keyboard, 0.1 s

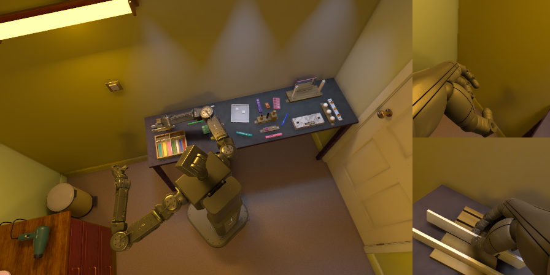R -466 1547 926, -33 94 -6, -18 0 98, 0, tips 13 32 104, 20 45 105, 5 45 105, -8 34 51, -17 33 46. L -646 1364 528, 12 64 76, 99 0 -15, 24, tips 13 -14 91, 13 -65 92, 5 -36 62, -8 -34 55, -18 -33 50. Base. Camera 1586, -8 89 45, 100 8 0

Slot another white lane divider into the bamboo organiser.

R> d1 r9 s4 q2
